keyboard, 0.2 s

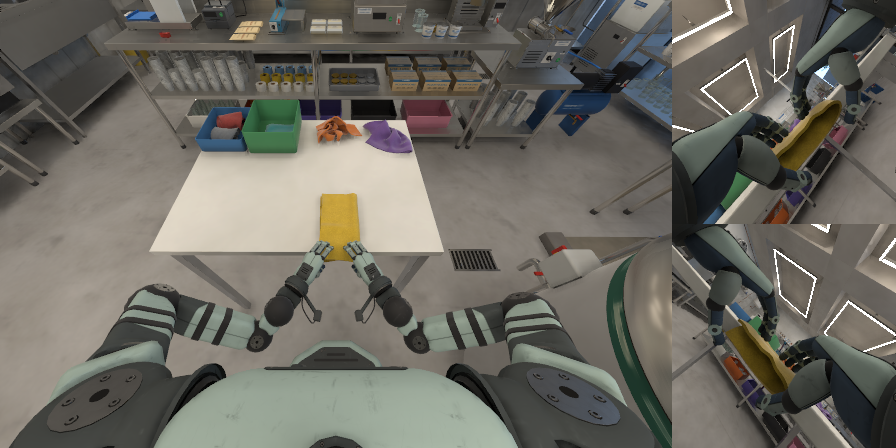R 44 617 293, -36 66 66, -32 -75 58, 55, tips 13 5 105, 18 73 106, 3 73 105, -11 74 103. L -30 616 292, 37 66 65, -33 75 -58, 56, tips 13 -5 104, 17 -73 105, 3 -74 105, -10 -74 102. Base. Head 0 56. Camera 1412, 0 83 56, 100 0 0

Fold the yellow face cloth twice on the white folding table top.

R> a1 f3 w1 L> f3
